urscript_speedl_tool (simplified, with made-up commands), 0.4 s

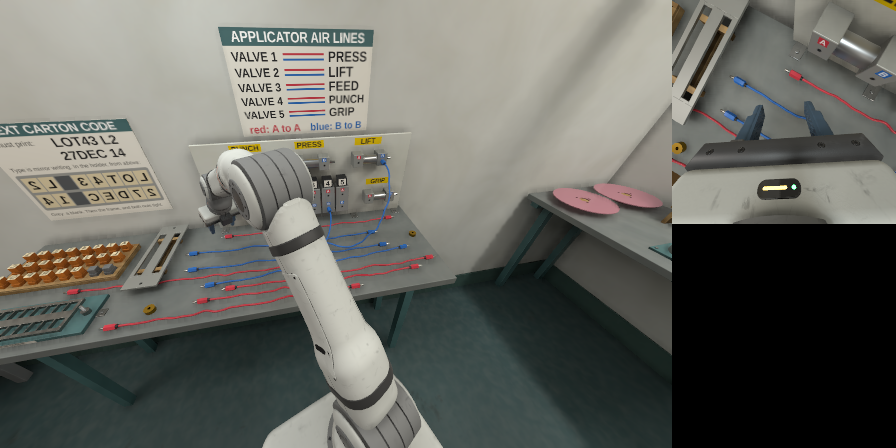R -398 476 621, -35 88 34, 70 1 71, 57. Base. Head -29 37. Camera 601, 0 60 80, 100 0 0

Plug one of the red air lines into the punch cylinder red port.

speedl(in_tool([0.044, 0.024, 0.157, 0.05, 0.00, -0.10]), a=5)
rq_move(122)
set_base([0.000, 0.000, 0.000])
set_head([0.00, 0.00])
